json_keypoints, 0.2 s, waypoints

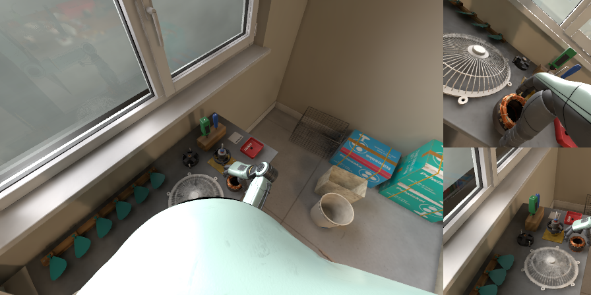R 472 -131 54, 0 1 -100, 75 66 0, 107, tips 20 -7 149, 31 119 150, 8 119 150, -14 48 80. Base. Head -8 56. Camera 101 -9 935, 56 -7 -83, -13 -99 0
{"arm": {"points": [472.5, -132.1, 173.7, 424.5, -173.5, 53.7, 519.5, -89.3, 53.8], "thumb": [19.7, -7.3, 148.8], "index": [30.8, 118.7, 149.6], "middle": [8.4, 118.9, 149.6], "ring": [-13.5, 48.5, 79.8]}, "base": [0.0, 0.0, 0.000], "head": [-0.132, 0.976]}

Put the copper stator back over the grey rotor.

{"arm": {"points": [472.2, -131.9, 163.6, 424.5, -173.7, 43.5, 519.7, -89.3, 43.7], "thumb": [19.7, -7.9, 148.0], "index": [30.8, 118.9, 149.6], "middle": [8.3, 119.1, 149.6], "ring": [-13.5, 48.5, 79.9]}, "head": [-0.134, 0.977]}
